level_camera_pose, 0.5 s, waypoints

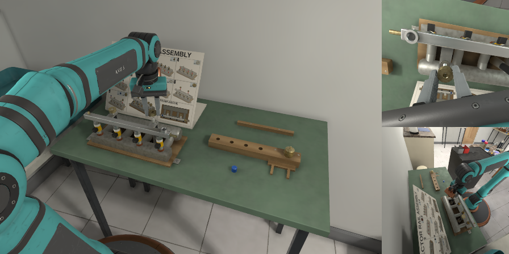R -144 511 728, 0 100 0, -100 0 -3, 27. Camera 671, -2 62 78, 100 3 0
R464628432500600500400500497027

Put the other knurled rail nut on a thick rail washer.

R464630432500600500400500497000
